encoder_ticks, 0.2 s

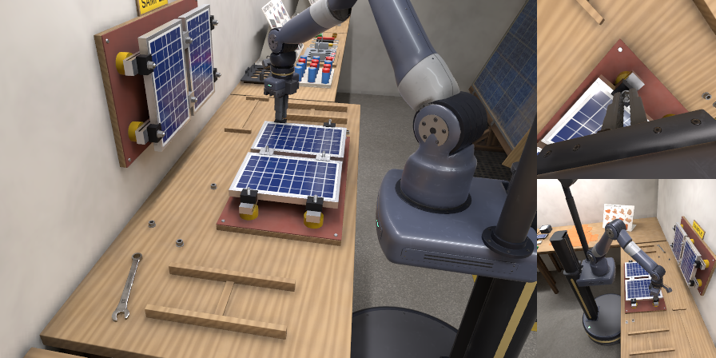R joints 39 48 73 0 59 169, 471 -329 94, 1 0 -100, -47 -88 0, 12. Torso joints 533. Base. Camera 258 873 604, 17 -84 -52, -98 -21 1
2490,2593,2874,2053,2720,3970,12,533,0,0,2048

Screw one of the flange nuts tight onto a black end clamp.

2491,2593,2873,2053,2721,3936,27,533,0,0,2048
